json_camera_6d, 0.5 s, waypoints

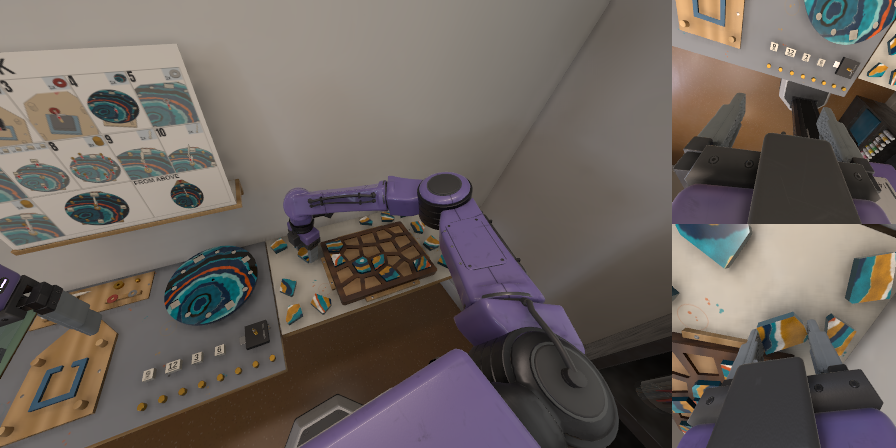R -96 91 730, 0 69 72, -70 -52 49, 57. L -388 152 294, 0 69 72, 90 -31 30, 94. Base. Camera 630, 0 -69 -72
{"right": {"position": [-0.096, 0.091, 0.730], "rotation": [-0.714, 0.505, -0.485, -0.700, -0.519, 0.491], "gripper": 0.057}, "left": {"position": [-0.388, 0.152, 0.294], "rotation": [-0.431, -0.654, 0.622, 0.903, -0.312, 0.297], "gripper": 0.094}, "base": [0.000, 0.000, 0.000]}

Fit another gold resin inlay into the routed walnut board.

{"right": {"position": [0.077, 0.069, 0.715], "rotation": [-0.227, 0.703, -0.674, -0.974, -0.166, 0.155], "gripper": 0.048}, "left": {"position": [-0.388, 0.152, 0.294], "rotation": [-0.431, -0.655, 0.621, 0.903, -0.312, 0.297], "gripper": 0.094}, "base": [0.000, 0.000, 0.001]}
